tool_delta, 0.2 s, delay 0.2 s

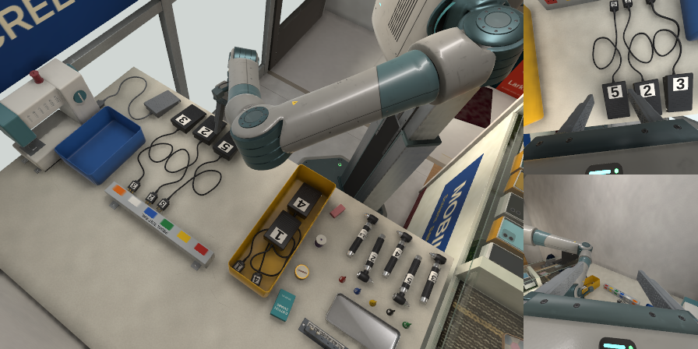R -198 439 810, 9 13 -99, -99 14 -7, 128. L -48 877 620, -15 96 -25, -83 1 56, 81. Camera 966, 5 87 48, 100 -6 0

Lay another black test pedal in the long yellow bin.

R500500501500500500500 L497506501499501500500
